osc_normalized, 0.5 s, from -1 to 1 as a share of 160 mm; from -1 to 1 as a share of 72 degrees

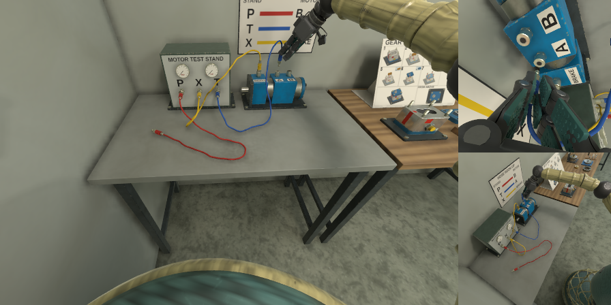R 1024 35 1080, 26 51 -82, -90 43 -2, 9. Camera 129 23 1322, 69 20 -70, 29 -96 0

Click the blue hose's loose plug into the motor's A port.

[-0.002, 0.004, -0.170, 0.015, -0.004, 0.000, 1.00]
